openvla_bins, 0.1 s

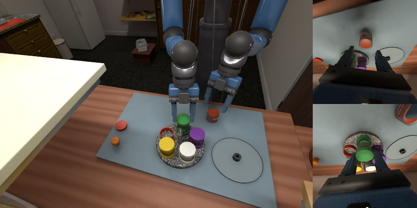R 97 49 563, 7 90 44, 99 -1 -13, 50. L 225 3 597, -13 85 51, 76 42 -50, 64. Base. Camera 553, -10 -69 -72

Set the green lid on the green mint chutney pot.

128 130 130 128 128 128 109 128 128 128 128 128 128 172 128 128 128
